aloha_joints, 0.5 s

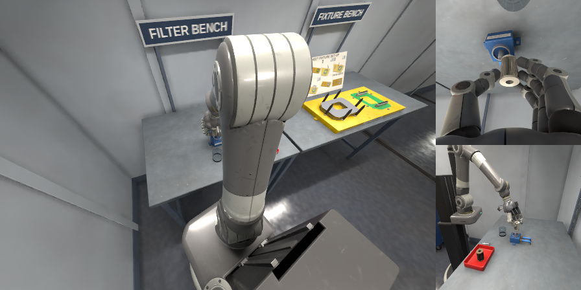R joints 21 5 -4 127 -4 28 -100, 516 -206 985, 37 -16 -92, 41 91 1, 35, tips 0 -28 176, 30 24 178, 0 30 179, -30 24 178. Torso joints 705. Camera 3 113 1569, 53 -35 -77, -56 -83 0
[0.366, 0.084, -0.067, 2.224, -0.074, 0.486, -1.746, 0.23, 0.000, -0.028, 0.176, 0.030, 0.024, 0.178, 0.000, 0.030, 0.179, -0.030, 0.024, 0.178, 0.705]

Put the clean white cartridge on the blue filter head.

[0.383, 0.092, -0.091, 2.219, -0.091, 0.476, -1.726, 0.13, 0.000, -0.024, 0.174, 0.030, 0.025, 0.178, 0.000, 0.022, 0.177, -0.030, 0.024, 0.178, 0.705]
